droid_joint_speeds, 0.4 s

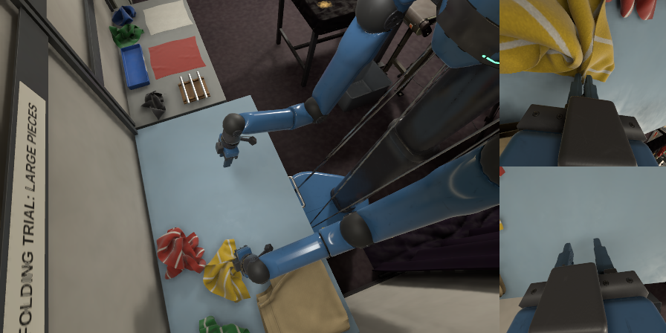R joints 0 8 101 0 -93 0, 540 -217 960, 27 1 -96, 0 -100 -1, 41. L joints 0 23 53 23 -63 -6, 615 142 830, 26 -35 -90, 0 -93 36, 8. Torso joints 797. Base. Camera 556 224 1826, -10 -39 -91, -94 34 -4

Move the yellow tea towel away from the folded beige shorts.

[0.00, 0.00, 0.00, 0.00, 0.00, 0.00, 0.56, -0.14, -0.12, 0.44, -0.30, -0.24, 0.30, 0.93, 0.000, 0.000, 0.000, 0.000]
